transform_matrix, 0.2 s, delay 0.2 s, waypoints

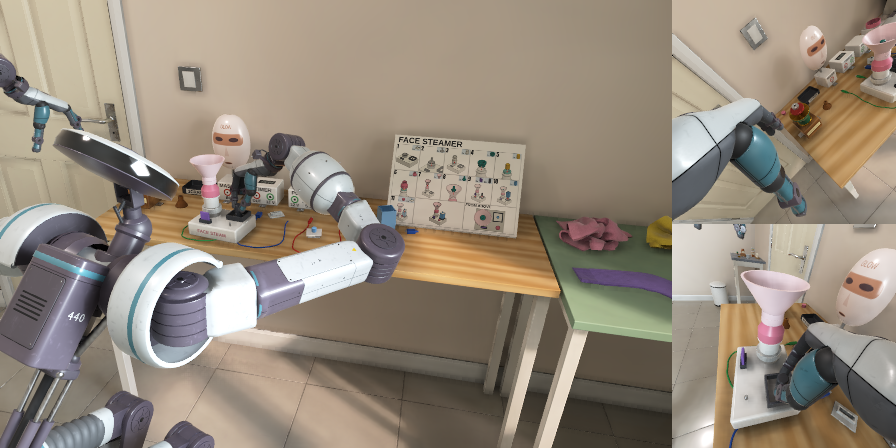R 679 83 88, -34 15 -93, 33 94 3, 7, tips 22 38 153, 24 75 155, 9 56 79. L 447 556 275, 0 0 -100, -100 0 0, 119, tips 21 14 152, 30 -130 154, 6 -130 154. Base. Camera -417 -834 722, 79 41 -44, 47 -88 3
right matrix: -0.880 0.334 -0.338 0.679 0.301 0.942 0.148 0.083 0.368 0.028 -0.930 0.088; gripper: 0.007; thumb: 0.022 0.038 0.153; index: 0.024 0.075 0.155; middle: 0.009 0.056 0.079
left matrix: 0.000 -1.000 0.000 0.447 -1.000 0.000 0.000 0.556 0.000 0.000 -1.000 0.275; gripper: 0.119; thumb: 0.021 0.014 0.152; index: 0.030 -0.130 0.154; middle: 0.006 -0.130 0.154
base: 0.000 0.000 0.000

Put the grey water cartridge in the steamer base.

right matrix: -0.877 0.334 -0.346 0.679 0.304 0.942 0.140 0.083 0.373 0.018 -0.928 0.087; gripper: 0.006; thumb: 0.021 0.038 0.153; middle: 0.009 0.055 0.080
